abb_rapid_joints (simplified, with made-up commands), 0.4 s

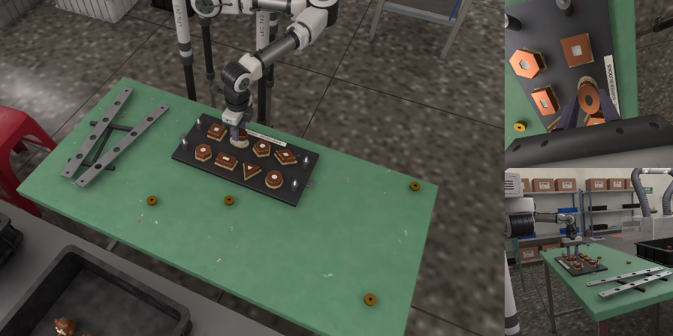R joints -89 94 94 129 -90 -84 65, 580 161 62, 0 0 -100, -97 24 0, 36. Torso joints 619. Base. Camera 1381 355 1023, -57 -11 -81, -19 98 0
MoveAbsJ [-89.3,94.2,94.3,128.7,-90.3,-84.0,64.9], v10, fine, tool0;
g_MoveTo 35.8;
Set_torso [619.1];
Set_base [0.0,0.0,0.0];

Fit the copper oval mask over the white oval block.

MoveAbsJ [-89.1,93.6,95.3,128.4,-89.3,-83.7,64.9], v20, fine, tool0;
g_MoveTo 0.2;
